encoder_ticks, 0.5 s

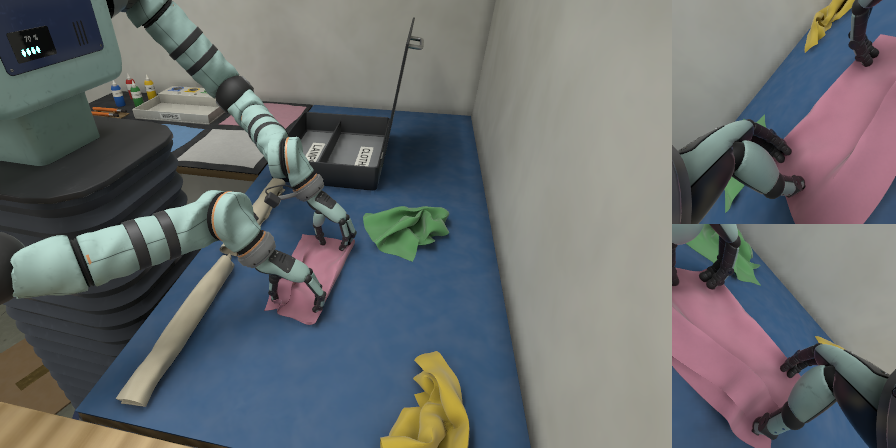R joints 29 19 -51 85 23 -76 81, 470 -72 13, 2 0 -100, 100 3 2, 64, tips 13 -1 104, 18 75 105, 4 77 105. L joints 30 23 -48 83 27 -70 73, 489 102 13, 1 0 -100, -100 7 -1, 30, tips 12 -18 105, 18 -61 105, 3 -60 105. Torso joints 356. Base. Camera 662 -528 527, -21 79 -58, 97 25 0
2379,2269,1470,3016,2305,1181,2966,64,13,-1,104,18,75,105,4,77,105,2389,2310,1497,2997,2350,1247,2873,30,12,-18,105,18,-61,105,3,-60,105,356,0,0,2048

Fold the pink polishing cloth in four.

2379,2269,1469,3014,2304,1183,2966,41,13,14,104,18,66,105,4,68,105,2389,2310,1496,2992,2346,1253,2873,28,13,-21,105,18,-61,105,3,-62,105,356,0,0,2048
